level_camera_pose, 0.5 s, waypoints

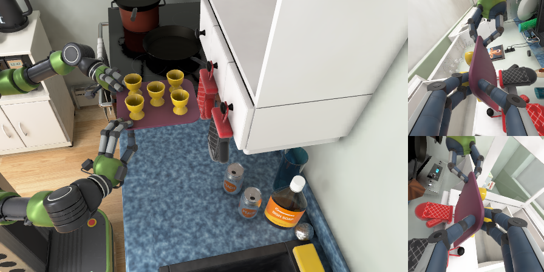R -166 599 515, 27 -34 90, -48 -86 -19, 3, tips 0 -9 144, 12 16 146, -12 6 146. L -193 599 654, 60 -34 -72, 50 86 1, 3, tips 0 11 144, 12 -14 147, -12 -5 145. Camera 1001, 3 77 63, 100 -4 0
R459650379527466590452414481003t500500500i500500500m500500500 L452650413560466428550586501003t500500500i500500500m500500500

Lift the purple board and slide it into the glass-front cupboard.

R479612378526465590452415481000t500522488i500481491m500483491 L473612413560465428551586501000t500480490i500521490m500514493
